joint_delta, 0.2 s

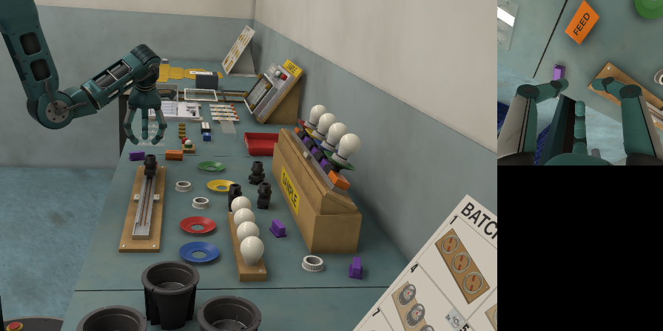R joints -41 8 112 34 -98 130, 313 279 882, 0 -1 -100, 22 -98 1, 43, tips 0 -30 153, 26 15 152, -25 14 153. Torso joints 711. Base. Camera 630 -1074 1318, -1 94 -34, 100 4 7

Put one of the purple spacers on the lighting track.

R455511439535497404497t500502499i499499500m500500499 B500500500
